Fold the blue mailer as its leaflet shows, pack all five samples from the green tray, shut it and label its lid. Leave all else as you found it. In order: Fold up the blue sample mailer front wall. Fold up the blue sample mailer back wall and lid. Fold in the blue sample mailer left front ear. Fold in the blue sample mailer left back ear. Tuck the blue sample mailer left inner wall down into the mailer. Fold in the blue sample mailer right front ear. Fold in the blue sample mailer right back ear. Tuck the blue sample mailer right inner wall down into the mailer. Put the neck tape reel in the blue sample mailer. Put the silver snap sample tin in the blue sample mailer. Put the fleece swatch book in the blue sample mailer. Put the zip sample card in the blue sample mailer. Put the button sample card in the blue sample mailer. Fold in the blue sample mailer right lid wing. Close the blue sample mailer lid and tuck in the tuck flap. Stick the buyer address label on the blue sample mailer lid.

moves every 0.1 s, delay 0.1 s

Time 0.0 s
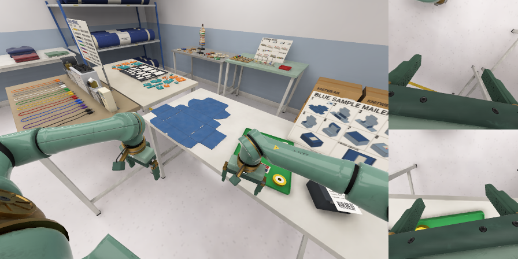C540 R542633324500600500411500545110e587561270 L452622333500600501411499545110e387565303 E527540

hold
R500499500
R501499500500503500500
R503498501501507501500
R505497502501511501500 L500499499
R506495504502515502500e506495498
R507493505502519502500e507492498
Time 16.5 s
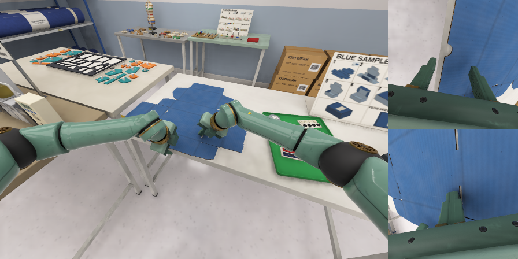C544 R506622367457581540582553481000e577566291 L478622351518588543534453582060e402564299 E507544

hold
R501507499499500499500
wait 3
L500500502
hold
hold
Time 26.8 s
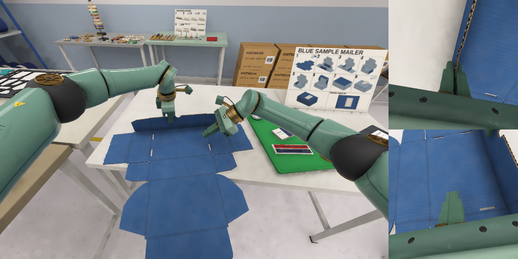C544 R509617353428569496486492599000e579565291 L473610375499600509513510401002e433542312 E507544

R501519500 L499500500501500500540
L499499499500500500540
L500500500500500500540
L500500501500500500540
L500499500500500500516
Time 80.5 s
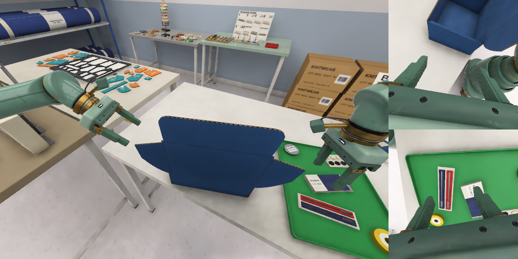C544 R593596300498599484515516598070e633536247 L450586333578562488489495401089e374543276 E507544

R548506454501533489500 L501499499500502499500
R549506454501533489500
R549506454501534489500 L500500499500500500500
R544505458501531490500
R528503472501520494500
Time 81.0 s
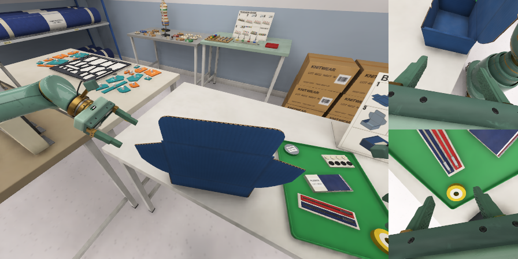C544 R618600276507599487570505571070e638542215 L448585332581557485482500402089e373545276 E507544

R511501489500507497500
R502500499
hold
R500503499
R500518498
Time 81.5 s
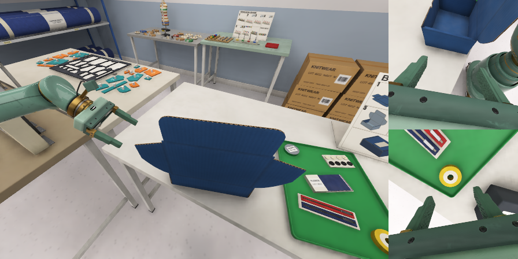C544 R625600269510598486582500558070e637544206 L448586332581557486482500402089e373545275 E507544

R499535497500501500500
R499541497
R499538497
R499531498
R500524499
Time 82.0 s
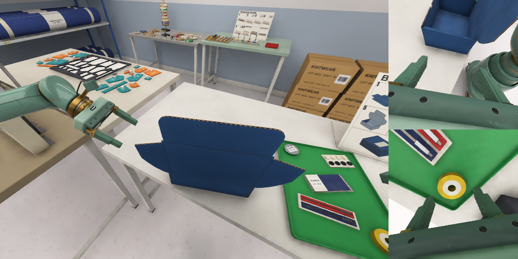C544 R625618268510598485582500557070e637545209 L448585332581557486482500402089e373545276 E507544

R500514500 L500500500
hold
hold
R500501500500500500473
hold
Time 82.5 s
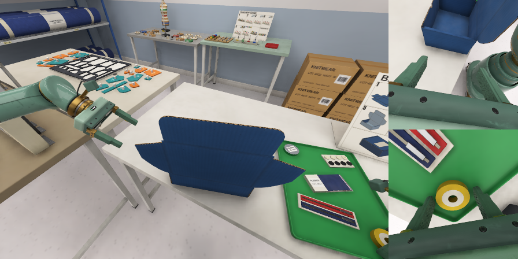C544 R625623268510598486582500557070e637545210 L448586332581557486482500402089e374545276 E507544

hold
hold
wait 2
R500495499
R500487499
R500473500
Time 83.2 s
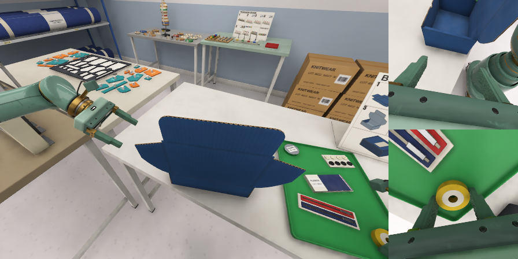C544 R625621268510598486582500557055e637545209 L448586332581557486482500402089e373545276 E507544

R500464500e498501492
R500474499e498502495
R500489499
hold
hold
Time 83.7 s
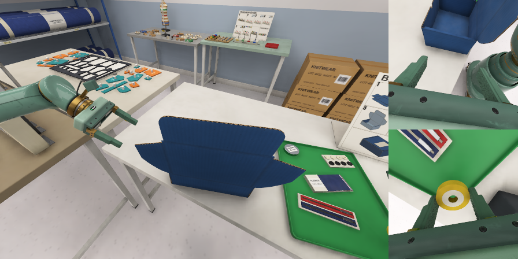C544 R625611268510598486582500557055e637545206 L448586332581557486482500402089e373545276 E507544

R481487518500505500500
R463475535500510500500
R454472544500512500500
R453475545500514501500
R451481546500515501500e490483566
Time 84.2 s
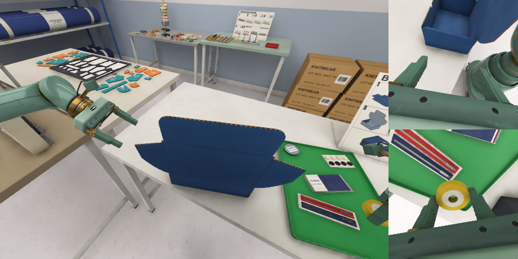C544 R608600284508598484590499543055e637540229 L448586332581557486482500402089e373545276 E507544

R449488547500516501500
R449491547500517500500
R449492547500518500500
R449492548501518501500
R449494546501517501500
